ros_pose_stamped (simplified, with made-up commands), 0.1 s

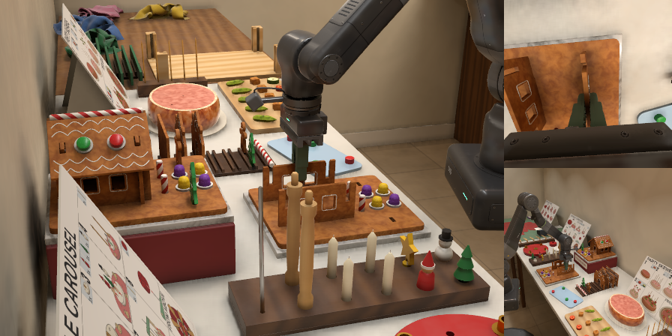R 509 137 73, 0 0 -100, 28 -96 0, 6. Base. Camera 562 1266 580, 3 -91 -40, -100 -3 0
pose: {position: {x: 0.5090, y: 0.1368, z: 0.0730}, orientation: {x: -0.990, y: -0.140, z: -0.001, w: 0.000}}
gripper: {position: 0.0058}
base: {forward: 0.0000, left: 0.0000, turn_left: 0.000}

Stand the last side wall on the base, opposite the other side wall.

pose: {position: {x: 0.5090, y: 0.1368, z: 0.0732}, orientation: {x: -0.990, y: -0.140, z: -0.001, w: 0.000}}
gripper: {position: 0.0180}
base: {forward: -0.0002, left: -0.0002, turn_left: 0.000}
